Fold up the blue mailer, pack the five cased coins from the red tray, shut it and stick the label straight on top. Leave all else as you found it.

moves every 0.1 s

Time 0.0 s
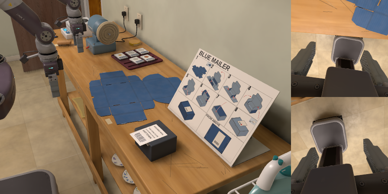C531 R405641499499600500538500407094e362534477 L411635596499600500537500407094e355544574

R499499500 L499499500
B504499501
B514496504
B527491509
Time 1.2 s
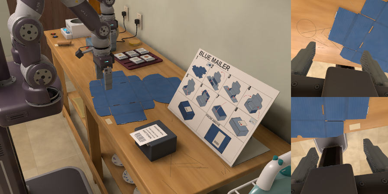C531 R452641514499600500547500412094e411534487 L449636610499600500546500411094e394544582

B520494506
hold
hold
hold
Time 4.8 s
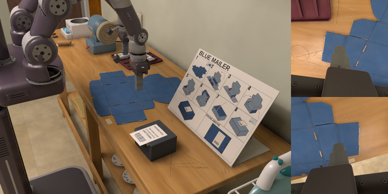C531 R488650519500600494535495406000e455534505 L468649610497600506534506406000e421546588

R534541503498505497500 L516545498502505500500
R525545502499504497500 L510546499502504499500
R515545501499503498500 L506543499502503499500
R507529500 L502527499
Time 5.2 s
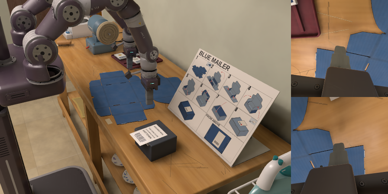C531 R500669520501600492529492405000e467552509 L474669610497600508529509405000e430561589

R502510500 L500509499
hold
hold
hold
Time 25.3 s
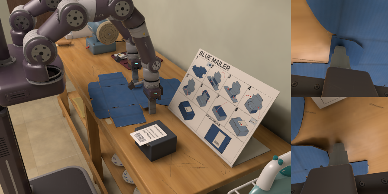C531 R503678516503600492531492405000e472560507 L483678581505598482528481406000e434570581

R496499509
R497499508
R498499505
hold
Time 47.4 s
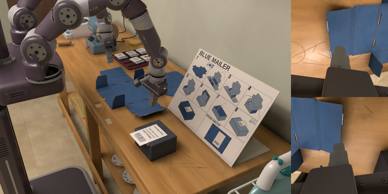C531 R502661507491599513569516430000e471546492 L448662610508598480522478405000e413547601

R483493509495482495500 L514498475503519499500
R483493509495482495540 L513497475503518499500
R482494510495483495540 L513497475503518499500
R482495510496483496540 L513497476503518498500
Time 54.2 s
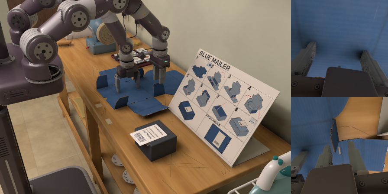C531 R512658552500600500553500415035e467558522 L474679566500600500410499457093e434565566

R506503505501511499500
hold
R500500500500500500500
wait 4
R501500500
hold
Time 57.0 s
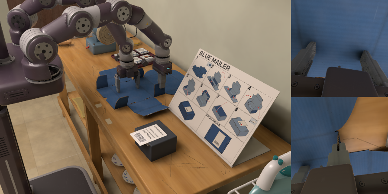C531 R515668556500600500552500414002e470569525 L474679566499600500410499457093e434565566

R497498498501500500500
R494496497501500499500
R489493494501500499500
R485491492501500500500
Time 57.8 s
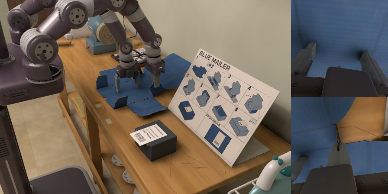C531 R508664551509599504551499414003e465555522 L473679566499600500409499458093e434564565

R476502488501499501500
R476506488501498500500
R477510489500498500500
R479512491500498501500
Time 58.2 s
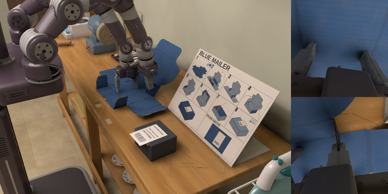C531 R500665546514599508550500413003e462550520 L473679566499600500409499458093e434565566

R485511494
hold
hold
hold
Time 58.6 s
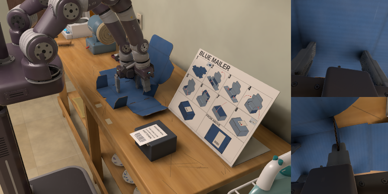C531 R497666545514599508551500414003e461550520 L473679566499600500409499458093e434565566

R494507498499500502506
R491510496
R490513496
R490515496
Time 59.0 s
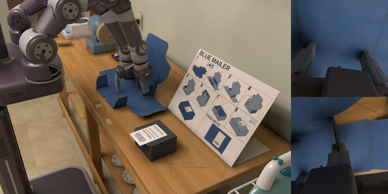C531 R495668543514599508550500413003e461550520 L473679566500600500409499458093e434565566

R492513497
R497509500
R506501504498499504500
R513494508497499505500
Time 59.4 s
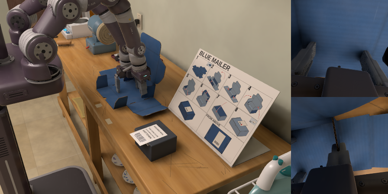C531 R494668543512599507550500414003e461551520 L473679566500600500409499458093e434565566

R519491512497500505500
R519493512497499505500
R513496509
R505499504500499501527
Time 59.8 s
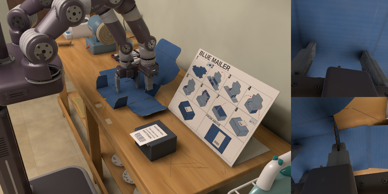C531 R500665546504600502550500414003e464553521 L473679566499600500409499458093e434565566

hold
hold
R501500501
R498500499
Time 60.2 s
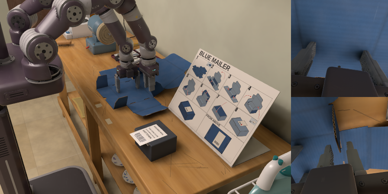C531 R500665547504600503551500414030e464553521 L474679566499600500409499458093e434565566

R484498492
R471496483501500500496
R470496476503500504500
R475497469505499509496
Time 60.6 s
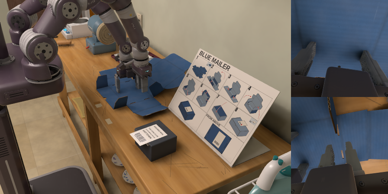C531 R492664542504600504551501414026e461547518 L474679566499600500409499458093e434565566

R484499463507499512500
R491501461508499513496
R488502464508499514500
R480502468508498514496
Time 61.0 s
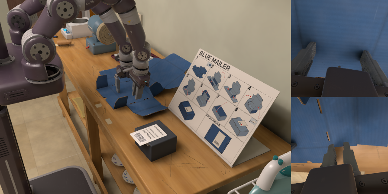C531 R486663526487598515550519416018e465546504 L474679566499600500409499458093e434565566

R472503475509498513500
R468504483508499512496
R473506500505499508500
R481507517501499504497
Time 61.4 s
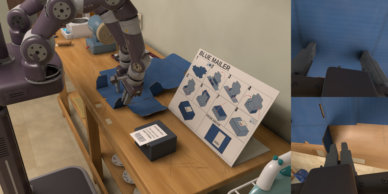C531 R473665518470591527547539421010e468548496 L474679566499600500409499458093e434565566

R486504524499500501500
R488500522498501499497
R489501520498500499500
R489504520498500499500e496500520 Le501508501
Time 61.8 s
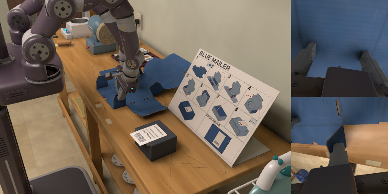C531 R467666527470592524547537420000e465548504 L474679566499600500409499458093e434565566

R490509518498500499500
R492513516498500499500
R494515512497500498500
R496515509495500497500
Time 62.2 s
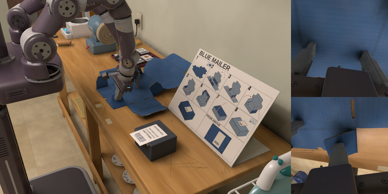C531 R463671533471593521548533419000e464551512 L474679566499600500409499458093e434565566

R498513506492500495500
R499510503491500494500
R500507502494500495500
R500504501
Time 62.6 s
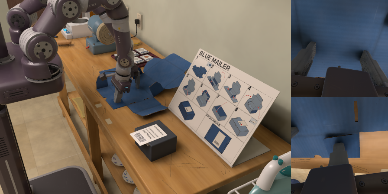C531 R462676535478597510550520416000e462553520 L474679566500600500409499458093e434565566

R501503500
hold
hold
R501485500496500499500
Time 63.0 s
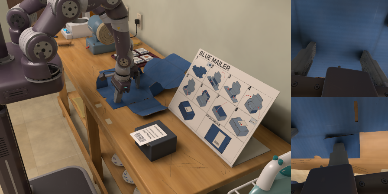C531 R462676535479597510550519416000e462553520 L474679566500600500409499459093e434565566

R500467499493500497540
R499457498492500497500
R500459495492500497500
R505472483492500497500
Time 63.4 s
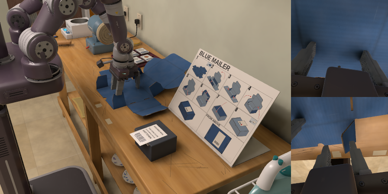C531 R462662534483599501550509414040e454539519 L474679566499600500409499459093e434565566

R508486473492500497500
R507495479
hold
hold
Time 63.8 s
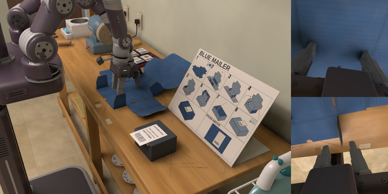C531 R464657526487599493551501414040e453535516 L474679566499600500409499459093e434565566

R500500500499500500500
hold
hold
R500511498500500499493
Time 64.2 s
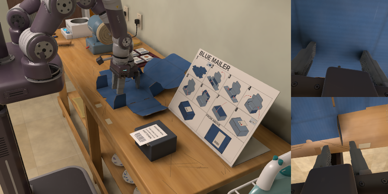C531 R464657526487599492551500414040e453535516 L474679566500600500409499459093e434565566

R498522497501500499500
R497528497501500499493
R497528497
R498518498
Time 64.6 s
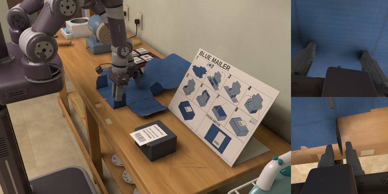C531 R463668525488599493551500414026e458544519 L474679566500600500409499459093e434565566

R500506500
hold
R500500500500500500493
hold
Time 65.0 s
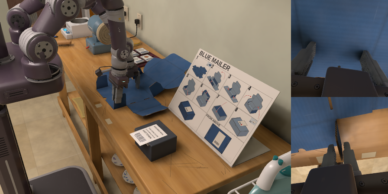C531 R463669525488599493551500414019e458545520 L474679566500600500409499459093e434565566

R500500501500500500493
R501500501
R501500500500500500496
hold
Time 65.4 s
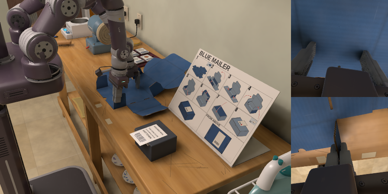C531 R463669525488599493551500414007e458545520 L474679566500600500409499459093e434565566

R500500500500500500497
hold
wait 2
R501499501
R503497502499500501500
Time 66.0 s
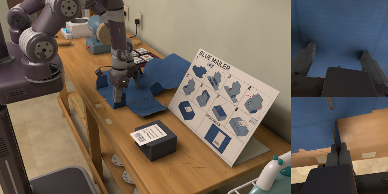C531 R463669525488599493551500414006e458545520 L474679566499600500409499459093e434565566

R505494503499500502500
R509492505499500502500
R512490507498500503500
R515489509498500503500
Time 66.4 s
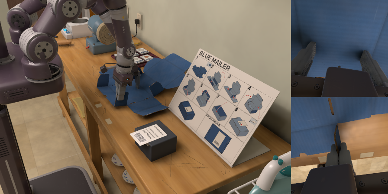C531 R467667527483598490551500414007e459545520 L474679566499600499409499458093e434565566

R518490511498500503500 L497510500
R519492512498500503500 L496510500500502501500
R520491513499500503500 L496511500
R520495513499500503500
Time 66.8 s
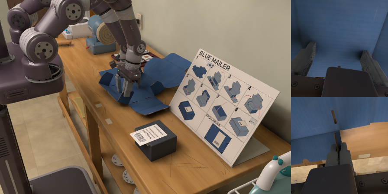C531 R474665530477596486551500414007e462547520 L475678566500600499410500457093e434565566

R520499514499500502500
R519503514499501501504
R516507512499501502504
R513509511500501502500
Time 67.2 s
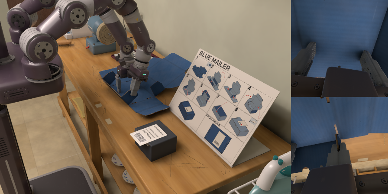C531 R481666535472594482552499415004e465554522 L474679566500600500410500457093e434565566

R507513507500501501500
R504508505
hold
hold
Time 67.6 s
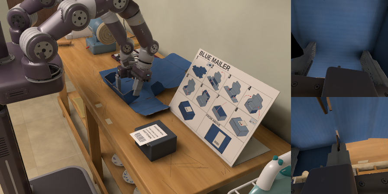C531 R483667536471594483552500414004e467557523 L474679566500600500410500457093e434565566

R498505501
hold
hold
R498505501500501500490 L495490501
L495471502
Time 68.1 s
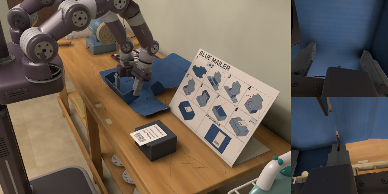C531 R483667536471594482552500414003e467558523 L473678566498600500409498458093e434564566

L500455502499501499500
L498452500498500499500
L492457494496498498500
R497504500501501499500 L484465486493496496472
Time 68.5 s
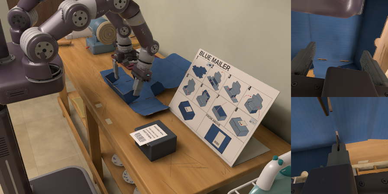C531 R483667536471594482552500414003e467558523 L472657565502600495410500456093e427549566

L475480476492495496500
L470493470491495496500
L470505466491495495500
L476514468492495495500
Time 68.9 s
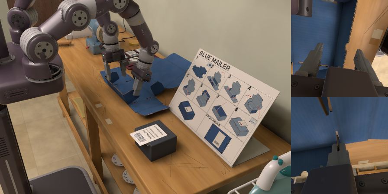C531 R483667536471594483551500414002e467557523 L462655554509598485413501451065e418540563

L488526474494496497500
L499534480496498499500
L503530487
L503521494499500499500
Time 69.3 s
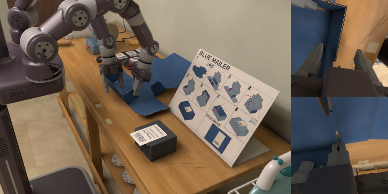C531 R483667536471594483551500414002e467558523 L459668545512597480415500447065e421549559

L502516496
L501514497
L500509498
hold
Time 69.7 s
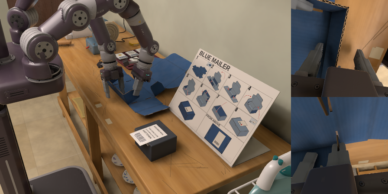C531 R483667536471594483551500414002e467557523 L460674543513597480415500447065e422555558

hold
L499499500500500500469
hold
hold
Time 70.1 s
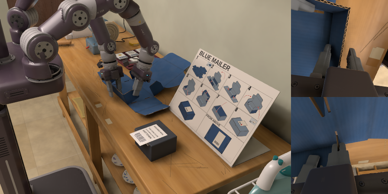C531 R483667536470594483552501414002e467558523 L461673543513597480415501447035e422555558

hold
R498508500500501499528
hold
hold
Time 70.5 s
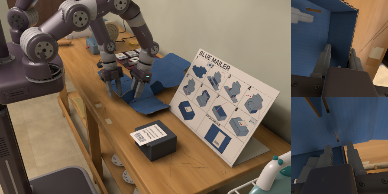C531 R483669536470594483551501414030e467559523 L460674543513597480415500447035e422555558

hold
R499496500 L499499501500500500490
R503483502501498499500 L502497504500502500490
R508471505501495499500 L505495509500503500490
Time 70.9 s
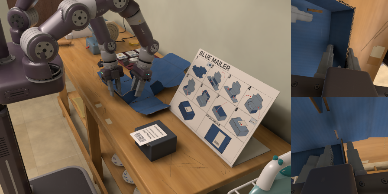C531 R484665537472594483553501415030e466557523 L461673544513597480414500449024e422555559

R508474505502489499500 L507496511500504500490
R507483504503484499500 L506497511500504500490
R506489503504483499500 L504498506500502500491
R506490504504482499500 L501500502500500500492
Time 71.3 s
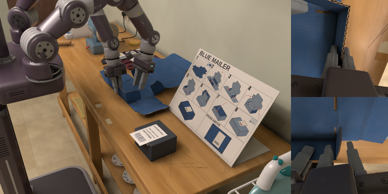C531 R487658538476596483568504427030e464551522 L464672548512597479412501453012e423554562

R506491503504482498500 L499500500500500501494
R507491504504482498500
R508493504504482499500
R510495504504482499540
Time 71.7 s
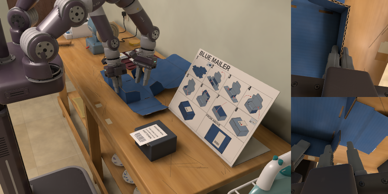C531 R490655540483597483585506448030e462549522 L464671548512597479412501453008e424554562

R510496504504483499540
R510496505504483498540
R510497505504482498524
R510497505504482498500
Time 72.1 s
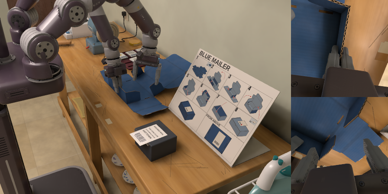C531 R496653543490598486597507476094e462548522 L464671548512597479412501452007e424554562

R510498506504482499500
R510498506504482499500
R510498506504483498500
R509499506504483498500
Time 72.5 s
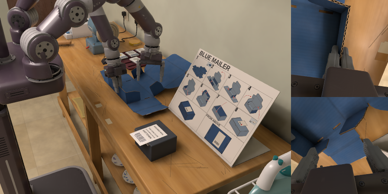C531 R500653545494599489600506499094e463548522 L464671548512597479412501452007e424554562

R509499506504482499500
R510499506505482499500
R510499506505482498500
R509499506504482498500
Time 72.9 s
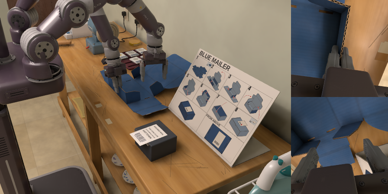C531 R504653548498600495596503527094e464549521 L464671548512597479412501452007e424554562

R509499506504483498500
R509499506504484499500 L498501500
R506499504503490499500
hold
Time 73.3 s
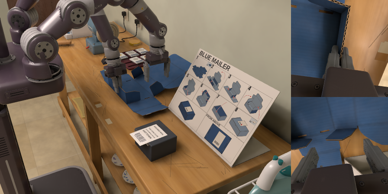C531 R508653550500600500588500547094e465550520 L464671548512597479412501452007e424554562

hold
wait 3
R498498500
hold
R498499500
